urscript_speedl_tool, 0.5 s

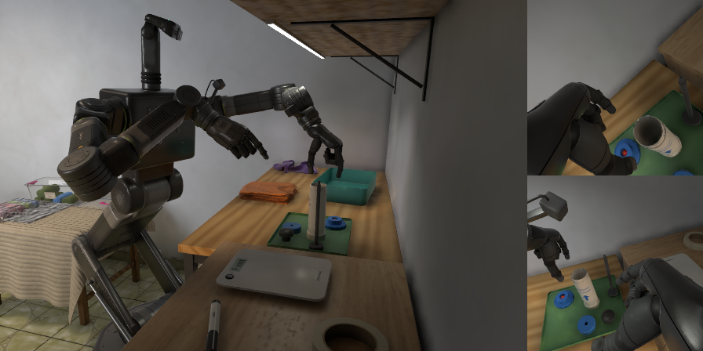R -28 177 987, 50 74 45, 66 1 -75, 58, tips 15 -3 124, 15 96 126, 6 44 74, -10 40 66, -22 39 59. L 182 238 1029, -5 100 -4, -89 -3 45, 46, tips 16 -5 125, 15 -88 126, 7 -43 74, -10 -40 66, -22 -39 59. Base. Camera 437, 0 24 97, 100 -1 0

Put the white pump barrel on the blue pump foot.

speedl(in_tool([-0.001, 0.000, -0.001, 0.00, 0.00, 0.00]), a=5) # right
rq_move(103) # right
set_thumb([0.000, 0.000, 0.000]) # right
set_index([0.000, 0.000, 0.000]) # right
set_middle([0.000, 0.000, 0.000]) # right
set_ring([0.000, 0.000, 0.000]) # right
set_little([0.000, 0.000, 0.000]) # right
speedl(in_tool([0.045, 0.014, 0.026, 0.03, -0.07, -0.17]), a=5) # left
rq_move(134) # left
set_thumb([0.000, 0.000, 0.000]) # left
set_index([0.000, 0.000, 0.000]) # left
set_middle([0.000, 0.000, 0.000]) # left
set_ring([0.000, 0.000, 0.000]) # left
set_little([0.000, 0.000, 0.000]) # left
set_base([0.000, 0.000, 0.000])
